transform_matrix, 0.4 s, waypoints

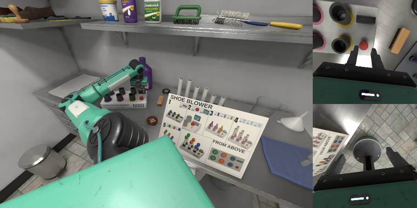R 499 -39 288, 0 0 -100, 0 -100 0, 110. L 274 743 138, 11 23 -97, 88 -47 -1, 33. Base. Head 65 40. Camera 89 79 591, 32 69 -65, 91 -42 0
right matrix: 1.000 0.000 -0.002 0.499 0.000 -1.000 -0.002 -0.039 -0.002 0.002 -1.000 0.288; gripper: 0.110
left matrix: 0.452 0.885 0.113 0.274 0.856 -0.466 0.225 0.743 0.252 -0.005 -0.968 0.138; gripper: 0.033
base: 0.000 0.000 0.000
head: 1.133 0.703

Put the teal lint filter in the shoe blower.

right matrix: 1.000 0.000 -0.001 0.499 0.000 -1.000 -0.001 -0.039 -0.001 0.001 -1.000 0.288
left matrix: 0.749 0.649 0.130 0.293 0.628 -0.759 0.170 0.720 0.209 -0.046 -0.977 0.253
